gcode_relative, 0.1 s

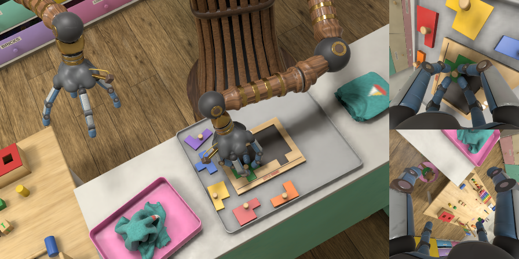R 609 -515 1098, 36 -19 -91, 33 -89 32, 195, tips 0 -110 179, 109 0 179, 0 109 179, -109 0 179. L 746 -43 848, 31 26 -91, -2 -96 -28, 30, tips 0 25 177, 24 0 179, 0 -24 178, -26 0 179. Camera 1368 -42 2202, -50 -10 -86, 7 98 -16

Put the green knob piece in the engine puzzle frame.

T1 G91 G1 X0.2 Y0.2 Z0.0
T2 G91 G1 X0.1 Y-0.6 Z4.6 A0.0 B0.0 C0.0 S26.6
T2 M100 (thumb) 0.0 -3.2 -1.9
T2 M100 (index) -5.1 0.0 -2.6
T2 M100 (middle) 0.0 5.2 -2.5
T2 M100 (ring) 5.4 -0.2 -2.6
